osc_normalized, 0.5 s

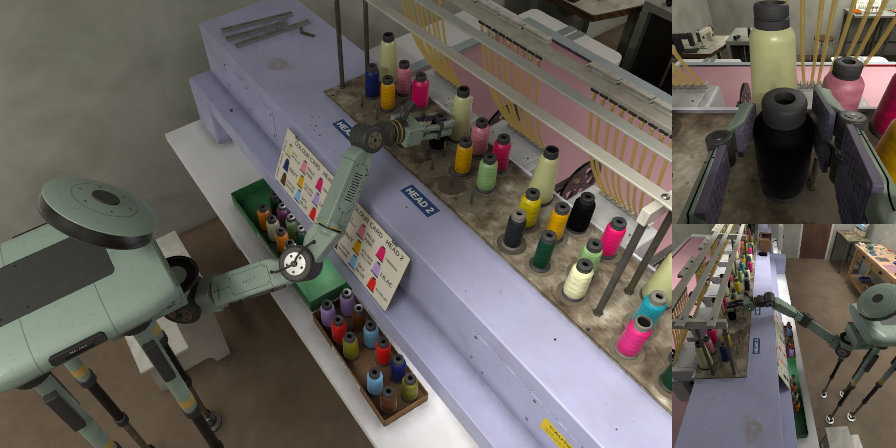R 1023 -91 558, 97 -1 -26, -1 -100 0, 47. Base. Camera 188 -1024 1561, 31 59 -75, 85 -53 -7

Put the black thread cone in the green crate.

[-0.287, 0.002, 0.356, 0.000, 0.000, 0.000, 0.67, 0.000, 0.000, 0.000]
